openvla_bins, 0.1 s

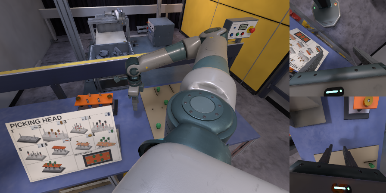R -52 50 784, -1 71 71, 7 -70 71, 44. L -466 262 239, 0 71 70, -46 62 -63, 128. Base. Head -62 45. Camera 722, 0 -71 -70

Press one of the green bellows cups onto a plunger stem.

141 135 125 128 118 118 89 128 128 128 128 128 128 255 128 128 128 128 128
